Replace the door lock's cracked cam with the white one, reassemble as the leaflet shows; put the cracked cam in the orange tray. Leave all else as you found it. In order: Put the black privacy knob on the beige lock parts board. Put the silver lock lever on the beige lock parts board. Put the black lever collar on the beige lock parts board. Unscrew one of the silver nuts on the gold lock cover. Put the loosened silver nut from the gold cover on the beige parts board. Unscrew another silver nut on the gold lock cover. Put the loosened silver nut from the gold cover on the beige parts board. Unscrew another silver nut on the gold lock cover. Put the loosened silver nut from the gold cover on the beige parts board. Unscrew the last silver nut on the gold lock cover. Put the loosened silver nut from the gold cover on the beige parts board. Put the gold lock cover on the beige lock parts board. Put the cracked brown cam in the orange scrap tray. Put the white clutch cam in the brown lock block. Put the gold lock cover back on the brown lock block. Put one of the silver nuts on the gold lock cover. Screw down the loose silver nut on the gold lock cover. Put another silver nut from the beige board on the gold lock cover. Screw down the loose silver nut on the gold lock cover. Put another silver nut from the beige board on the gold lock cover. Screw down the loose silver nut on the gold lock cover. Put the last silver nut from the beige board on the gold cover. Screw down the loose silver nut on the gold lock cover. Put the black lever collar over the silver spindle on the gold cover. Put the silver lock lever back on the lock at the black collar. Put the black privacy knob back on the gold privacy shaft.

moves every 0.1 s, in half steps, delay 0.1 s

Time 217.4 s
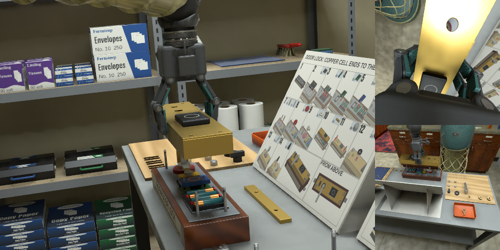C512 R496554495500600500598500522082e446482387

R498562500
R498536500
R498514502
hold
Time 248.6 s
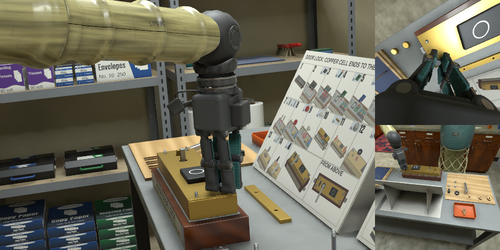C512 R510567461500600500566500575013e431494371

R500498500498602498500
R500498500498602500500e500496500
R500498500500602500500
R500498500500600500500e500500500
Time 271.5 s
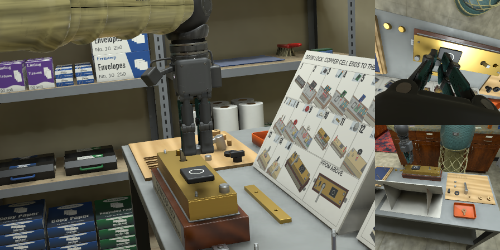C512 R499555467501600500471500596014e429495370

R493536430498456500500
R497538456498472500500
R499530482500488500500e486518490
R500516498
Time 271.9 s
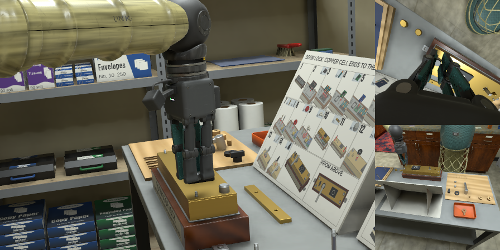C512 R498562458500600500454500589014e422499365

R498504500
hold
hold
hold
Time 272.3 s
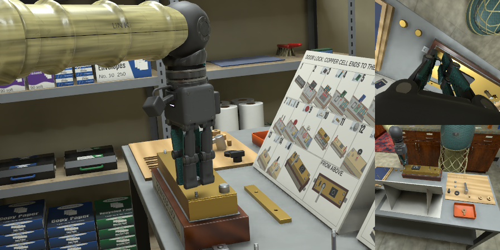C512 R498562458501600500455500589014e421500365

hold
R501498504
hold
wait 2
R498506502500500500490
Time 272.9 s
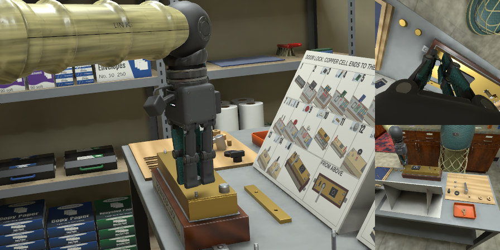C512 R498562459501600500455500589014e422500365

R496512503
R498514500
R500512500
R500508502
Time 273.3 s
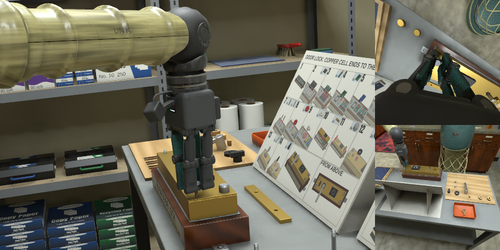C512 R498565458500600500455500589014e422500365

R498508502498500498500
R498506502
R500506502
hold
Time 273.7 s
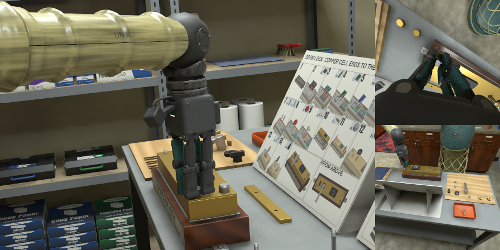C512 R498567458501600499455501589014e422501365

hold
R500504502502542500500
R498504502502584500500e498506498
R498504502500600500500
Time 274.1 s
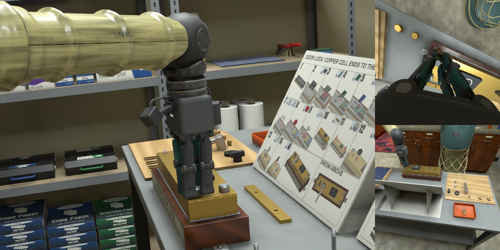C512 R498567458501600500483501599014e422501365

R498504502500604500500
R498504502502604500500
R500504502502604500500e498504498
R500504502500604500500
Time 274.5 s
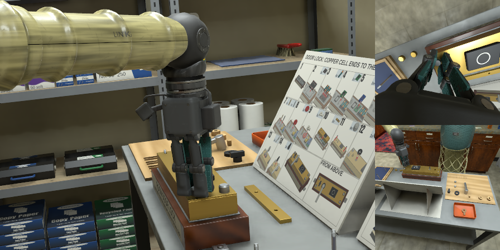C512 R498567459501600500556499583014e422500365

R500502502500604502500
R500502502502602500500e500506500
R498502502500602500500
R498502502500604500500
